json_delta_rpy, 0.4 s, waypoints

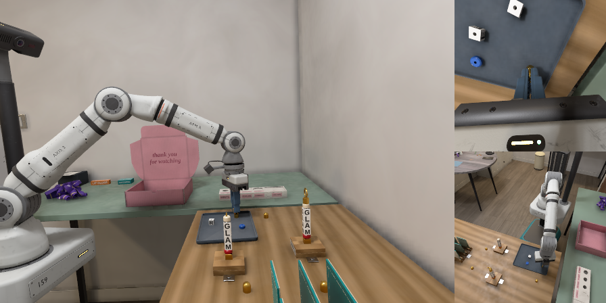R 664 240 36, 0 -1 -100, -55 83 0, 3. Camera 802 -620 329, -18 98 -11, 98 17 -6

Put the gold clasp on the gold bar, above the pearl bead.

{"arm": {"position": {"x": 2.2, "y": -21.0, "z": 53.9}, "rotation": {"roll": 0.0, "pitch": 0.0, "yaw": 5.7}, "grip": 0.00}}
